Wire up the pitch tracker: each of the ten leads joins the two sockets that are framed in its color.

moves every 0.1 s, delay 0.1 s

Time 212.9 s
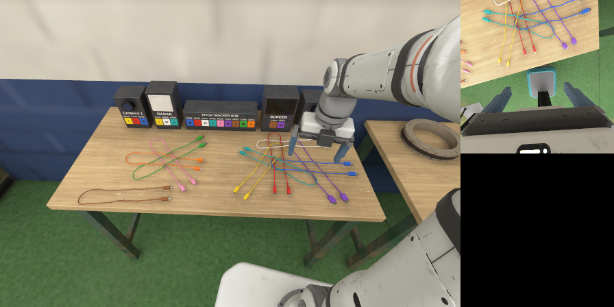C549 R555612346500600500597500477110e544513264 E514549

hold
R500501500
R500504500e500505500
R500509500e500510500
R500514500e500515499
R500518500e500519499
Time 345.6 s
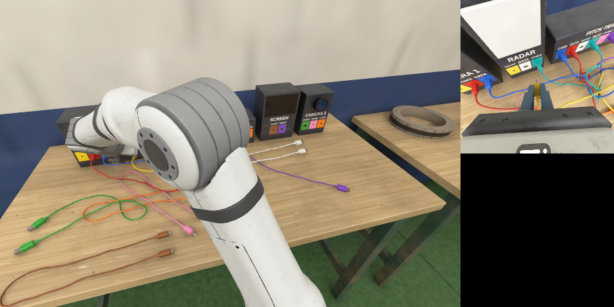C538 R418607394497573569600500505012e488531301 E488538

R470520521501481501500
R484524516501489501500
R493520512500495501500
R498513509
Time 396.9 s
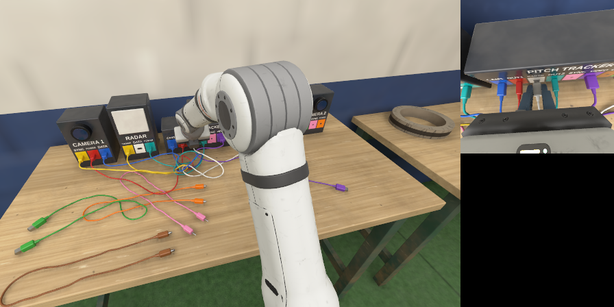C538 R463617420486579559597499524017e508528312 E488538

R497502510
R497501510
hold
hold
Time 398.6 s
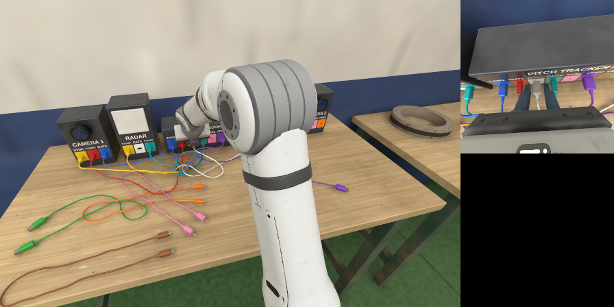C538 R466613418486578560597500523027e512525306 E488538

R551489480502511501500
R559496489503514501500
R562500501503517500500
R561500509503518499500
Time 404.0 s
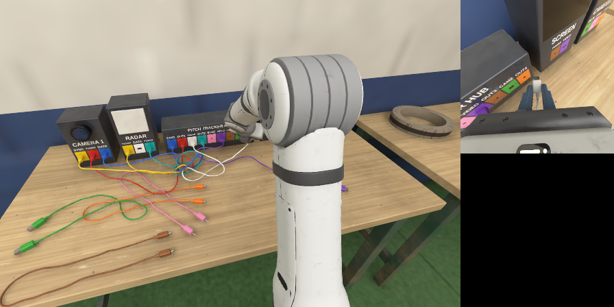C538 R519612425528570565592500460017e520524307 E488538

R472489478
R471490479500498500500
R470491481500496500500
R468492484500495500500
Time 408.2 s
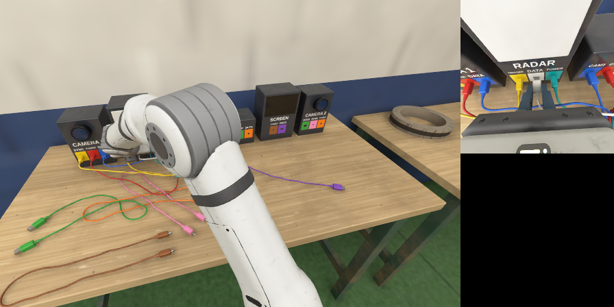C538 R417616406483570570597500524017e487534309 E488538

R498500508
R498500510
R498501510
R497501512502500500500
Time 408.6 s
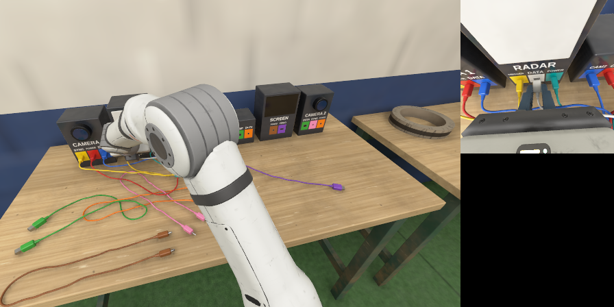C538 R417616408484571569597500524017e487535310 E488538

R497501513503500501500
R498501510
hold
hold
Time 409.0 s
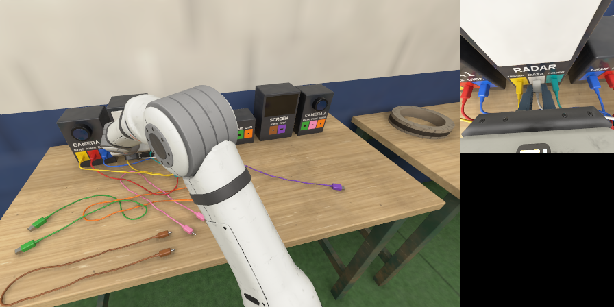C538 R416616409483570569597499524017e486535311 E488538

R498501507
R499500505501500500500
R500500502
R501500499500500500500
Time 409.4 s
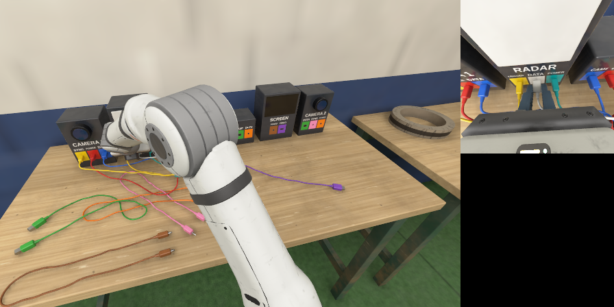C538 R417616408483570570597499524017e487535310 E488538

hold
hold
R501499499500501500510
hold
hold
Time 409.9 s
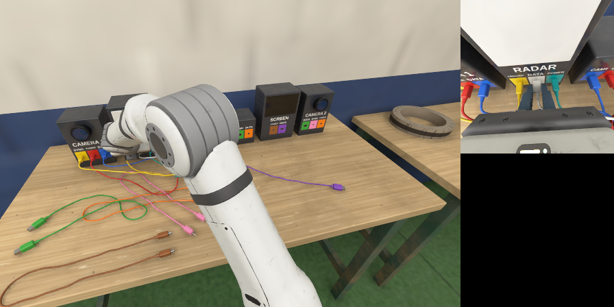C538 R417616408483570570597499524021e487535309 E488538

hold
R500499499
R502492494
R508484489500501500500
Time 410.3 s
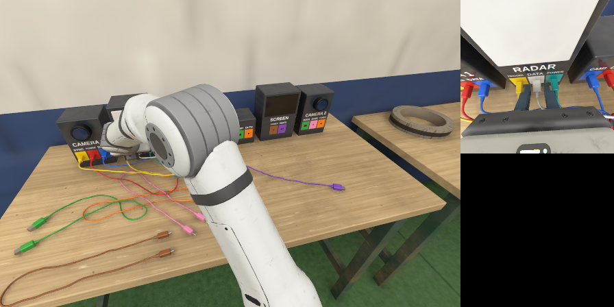C538 R417615407484570570597499523027e488534308 E488538

R527482485500505500500
R545485484499510500506
R557491486499514500500
R562496488499517499500
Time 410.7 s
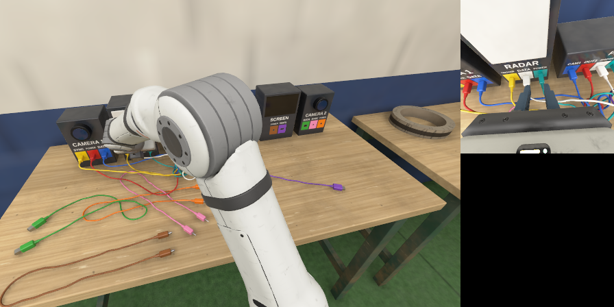C538 R431609401490570570599500514027e497527301 E488538

R564500489498519499500
R564500489498521500500
R564500489499523500500
R564500490499524500500
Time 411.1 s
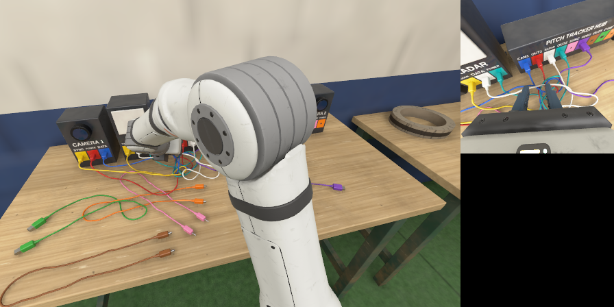C538 R458609396510572569599500486033e507522294 E488538

R564500490498526500500
R564500489498527500500
R564500489498527500500
R565500490499528500500
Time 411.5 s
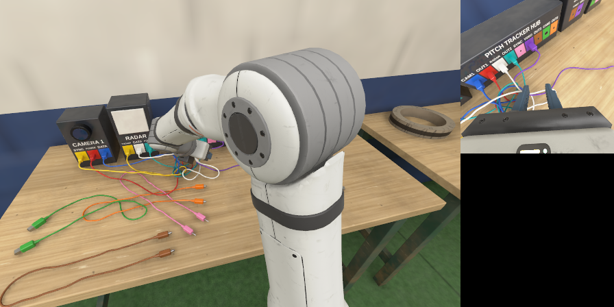C538 R485609392534573559587500450033e513520291 E488538

R565500490499528500500
R564500489499528501500
R564499489499528501500
R564499490499528501500
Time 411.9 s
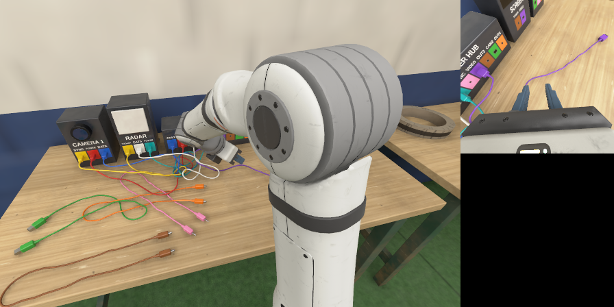C538 R516609386555575538556501417033e518519291 E488538

R564500490499528501500
R565500490499527501500
R565500490499525501500
R564500489499524501500
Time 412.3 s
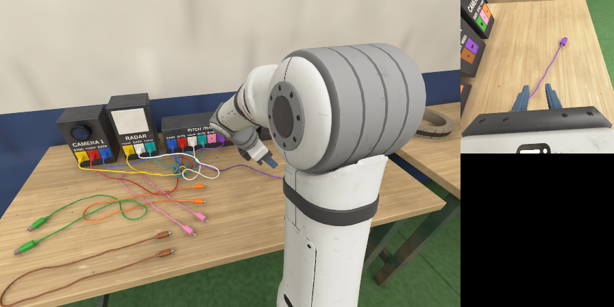C538 R539609382562576516525500403033e524520294 E488538

R564500489500523500500
R564501490500521500500
R563504490500519500500
R561507490500517501500
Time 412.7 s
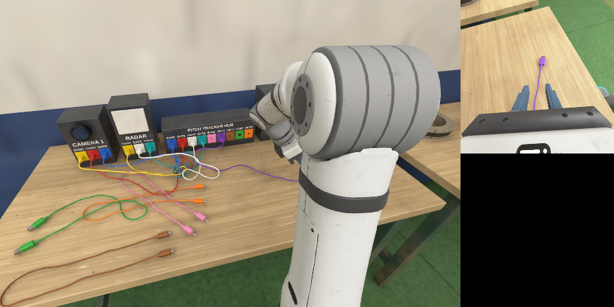C538 R567609378563577496493500400033e530521299 E488538

R551512492500513500500
R539517494500510500500
R522518497
R509515499500502500500
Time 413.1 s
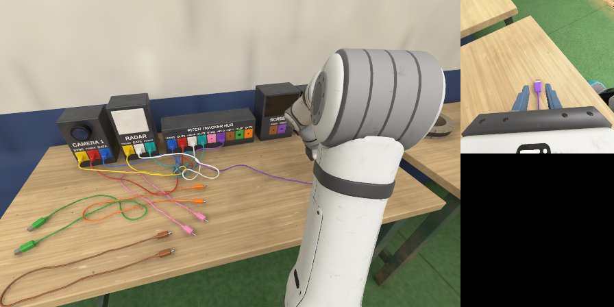C538 R586615374561578484475500403033e536523305 E488538

R502508500
R501503501
hold
hold
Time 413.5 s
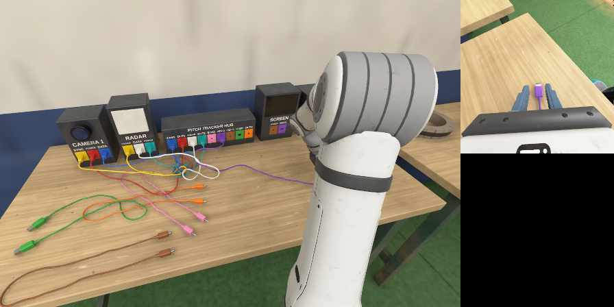C538 R587618374561578484475500403033e537524306 E488538

hold
R500505499
R500510498
R501515498500501500500
R501517498
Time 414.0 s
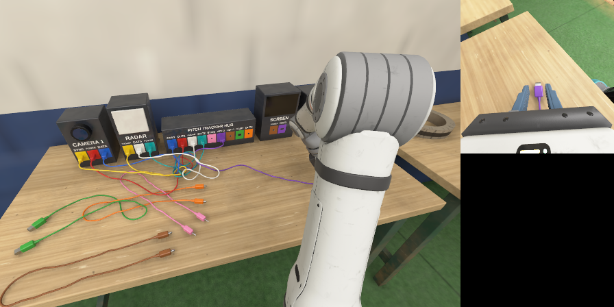C538 R587621374561578484475500403033e537524308 E488538

R500516499
R500513500
R500509500
R500505500
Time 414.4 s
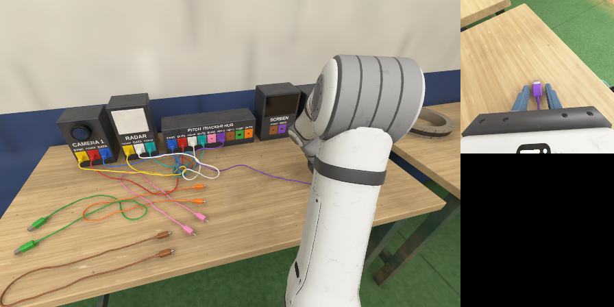C538 R588628374561578484474500403032e538526311 E488538

R500503499
R500503499500500500500
R500503499500500500467
hold
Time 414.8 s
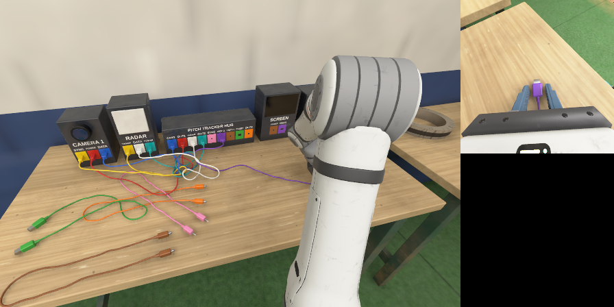C538 R588628374561577484474500403032e538526311 E488538

hold
R500503500
hold
hold
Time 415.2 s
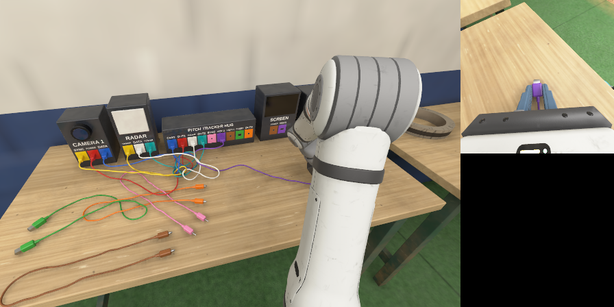C538 R587628374561577484474500403020e537526311 E488538

hold
R501499501
R501493501
R500483500
R500475499
R500476500
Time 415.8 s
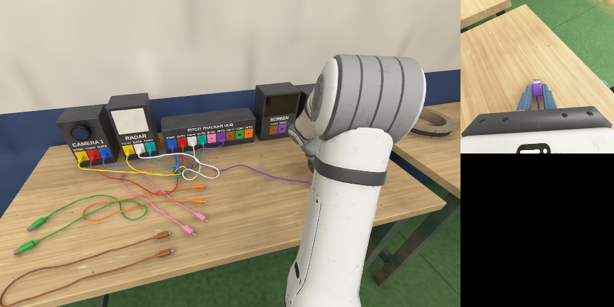C538 R587621374561578484474500403020e537524308 E488538

R500481501
R500490500
R500496500
hold
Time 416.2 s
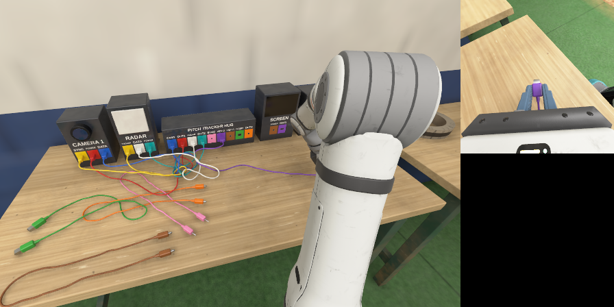C538 R587616374561578484474500403020e536523305 E488538

hold
R499490500500497500500
R498478501500493500500
R496461501500485500500
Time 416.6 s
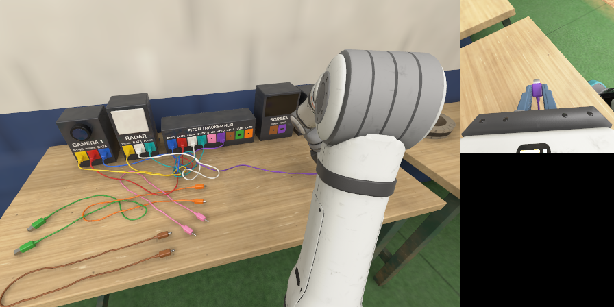C538 R587612374561578487479500402020e535522302 E488538

R494450503500478500500
R491446508501473500500
R489450515500471500500
R485461525500469500500
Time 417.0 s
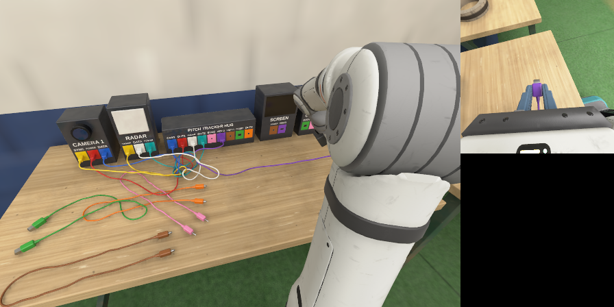C538 R583590377562578510516500401020e532517284 E488538

R481473533500469500500
R480485538500469500500
R480494540500469500500
R480500540501469500500
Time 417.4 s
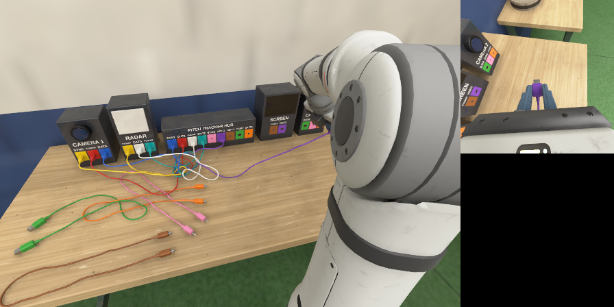C538 R574582395549578539563499422020e531517282 E488538

R481504539501469500500
R482509539501469500500
R483514539500469500500
R484520539500469500500
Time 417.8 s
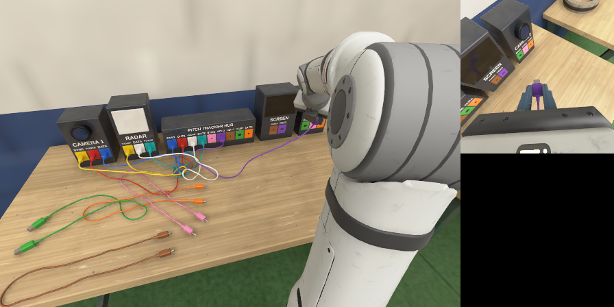C538 R567586409530578555588499453020e533518288 E488538

R485525539500469501500
R486532538500469501500
R486537538500470500500
R487540536500473500500
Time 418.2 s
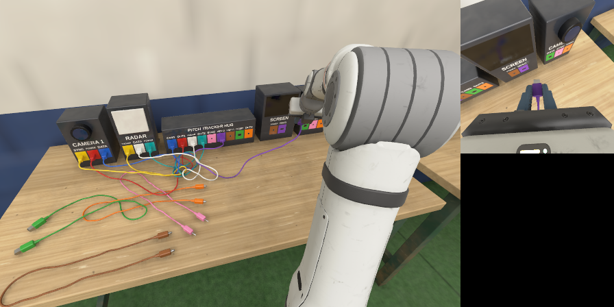C538 R560598426502578562600499497020e538523304 E488538

R488540533500477501500
R491537525500484501500
R494531518500490500500
R496521511
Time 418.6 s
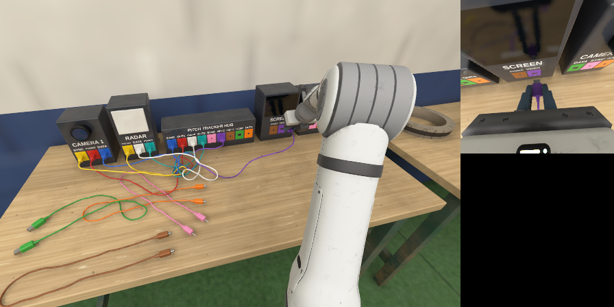C538 R556613437486578561597500523020e543531319 E488538

R498514508
R499506504
hold
hold
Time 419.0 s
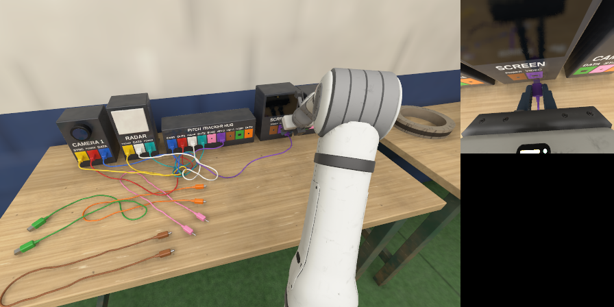C538 R555617440485578561597500524020e543533322 E488538

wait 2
R498500501500499500500
R497500503500498500500
R497500505
R498500505
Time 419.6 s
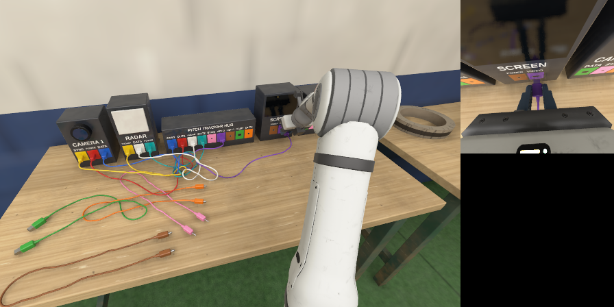C538 R554617441484578560597500525020e543533323 E488538

R499500504
R499499504
R499499505
R498501506
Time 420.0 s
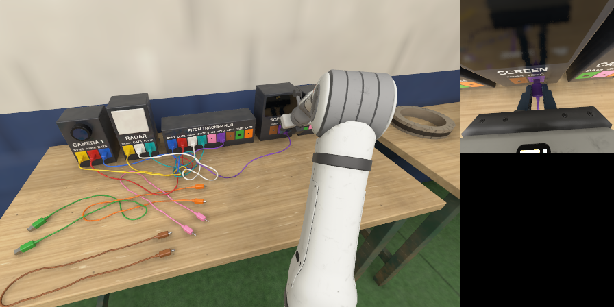C538 R554617442484578560597500525020e543534325 E488538

R498501506
R497501508501500501500
R497501509502500501500
R497501510
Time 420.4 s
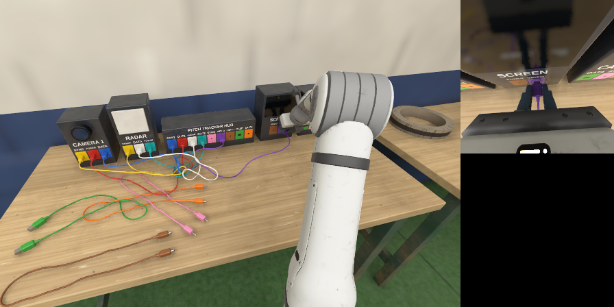C538 R554617444484578560597500525020e543535326 E488538

R497501510
hold
hold
R498501504
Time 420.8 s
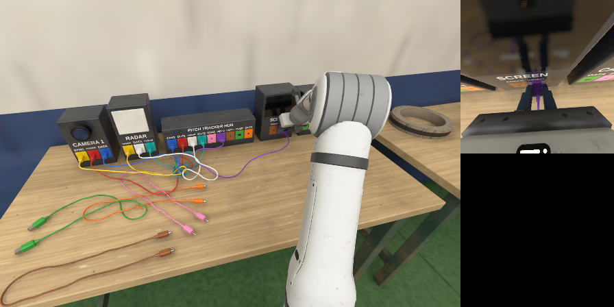C538 R554617445484578560597500525020e543535326 E488538

R499501502501500500500
R499500500500500500500
R500500498
hold
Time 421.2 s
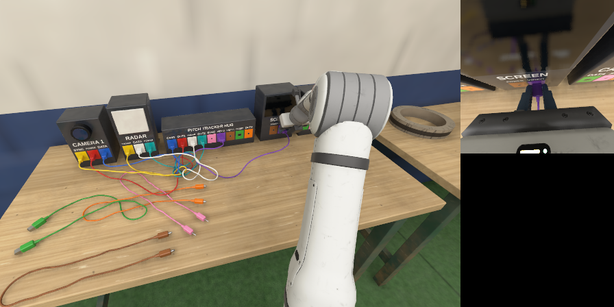C538 R554617444484578561597500525020e543535325 E488538

hold
hold
R500500498499500500510
hold
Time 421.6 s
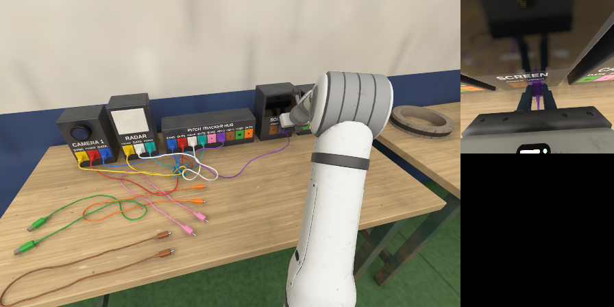C538 R554617444484578561597500525020e543535325 E488538

hold
hold
R500499499
R501491495
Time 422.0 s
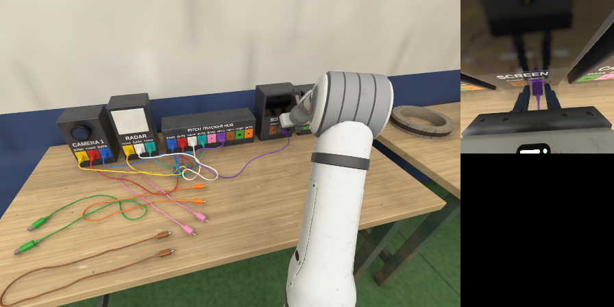C538 R554617443484578560597500525030e543535325 E488538

R500479491
R496463487500504500500
R491451484500509500495
R486444483500513500500
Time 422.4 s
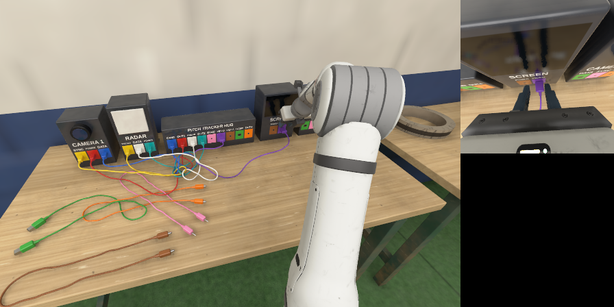C538 R552602438488578561598500519030e540529316 E488538

R483442484500515500500
R478445483500517500500
R473450479500519500500
R466460473500520500500
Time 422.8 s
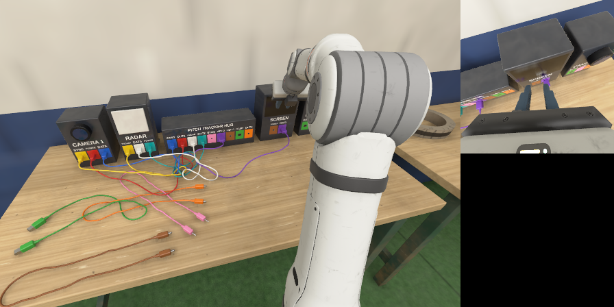C538 R543579430504578562600500494025e532522302 E488538

R459472468500521501500
R455486464500522501500
R453495462499523500500
R452499462499524500500
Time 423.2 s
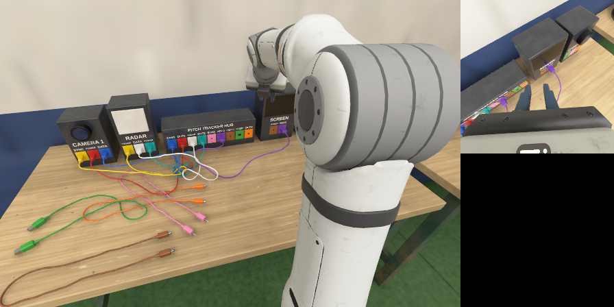C538 R522571413526578557591500458025e526518290 E488538

R452500462500525500500
R452501461500525500500
R452502461499524501500
R452505461499524501500
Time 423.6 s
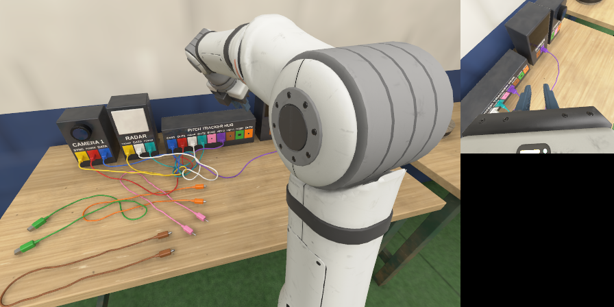C538 R501571396544578544570500429025e520518288 E488538

R452510461499525500500
R455523464499524500500
R461537469499523501500
R471549476499521501500
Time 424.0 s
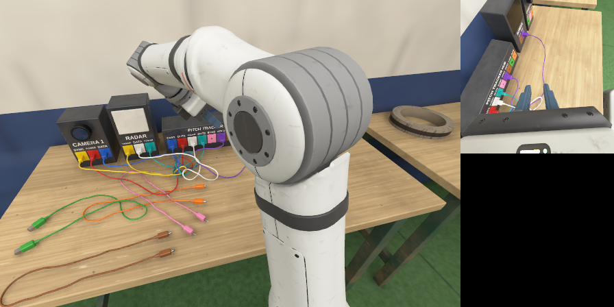C538 R484582382557578527542501409025e509521294 E488538

R478557481499520500500
R482560485499518500500
R484558487499516501500
R488550489499512501500
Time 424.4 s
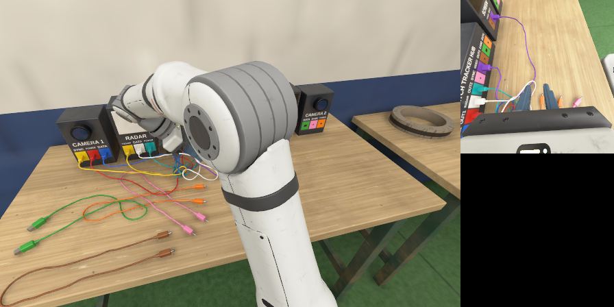C538 R477604376561578513521500402025e499527303 E488538

R492541492500509500500
R495529495
R498519498
R500508499500500501500
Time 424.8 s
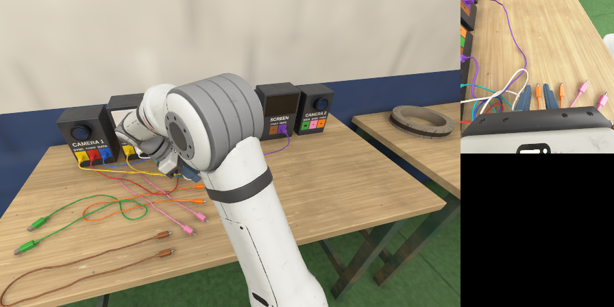C538 R474618374562578508513500401025e494531308 E488538

hold
R500500500
hold
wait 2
R501504500
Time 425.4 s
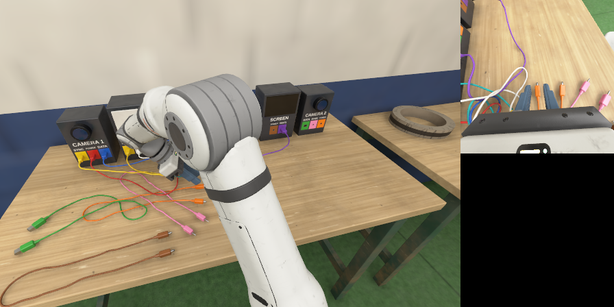C538 R474618374562578508513500401025e494531308 E488538

R501509500499501500500
R501514501
R500517501500501499500
R500515500
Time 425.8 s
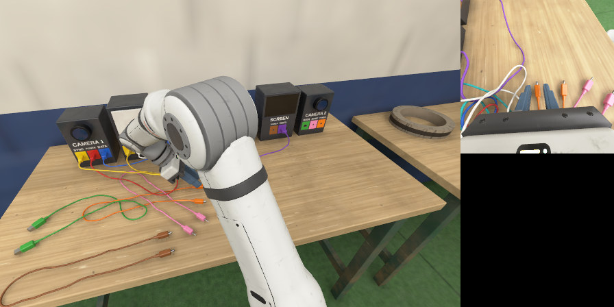C538 R474624374562578507511500401025e492533310 E488538

R500512500500500500500
R501508500
R500505500
R500502500
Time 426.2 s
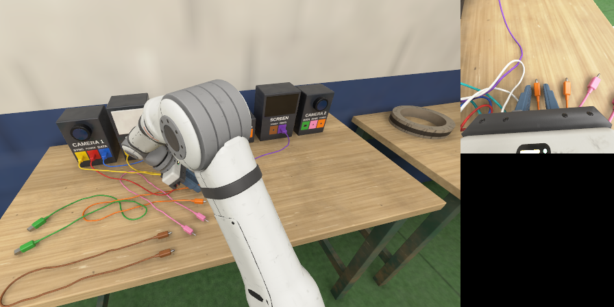C538 R474628375563578507511500401025e491534312 E488538

hold
R500502500500500500475
hold
hold
hold
